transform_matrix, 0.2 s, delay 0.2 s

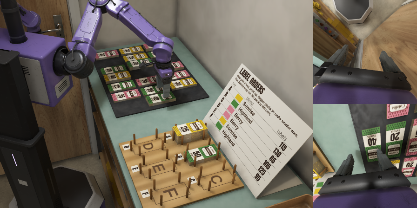R 226 -554 945, -1 -1 -100, 79 61 -1, 69. L 310 130 935, 0 0 -100, 26 97 0, 94. Base. Camera -955 -916 1831, 75 25 -62, 32 -95 0
right matrix: -0.612 0.790 -0.010 0.226 0.791 0.612 -0.010 -0.554 -0.002 -0.014 -1.000 0.945; gripper: 0.069
left matrix: -0.967 0.256 -0.002 0.310 0.256 0.967 0.000 0.130 0.002 -0.001 -1.000 0.935; gripper: 0.094
base: 0.000 0.000 0.000

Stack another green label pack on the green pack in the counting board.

right matrix: -0.612 0.791 -0.006 0.249 0.791 0.612 -0.004 -0.534 0.000 -0.007 -1.000 0.917
